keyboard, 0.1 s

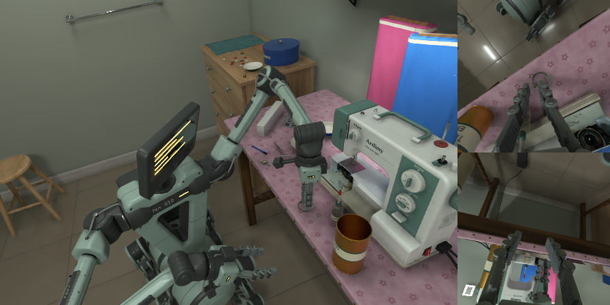R -2 712 434, 77 55 33, -39 0 92, 55. L 144 650 581, 0 100 0, 2 0 100, 18. Camera 1445, -8 60 80, 99 14 0

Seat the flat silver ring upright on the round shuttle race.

L> f6 s1
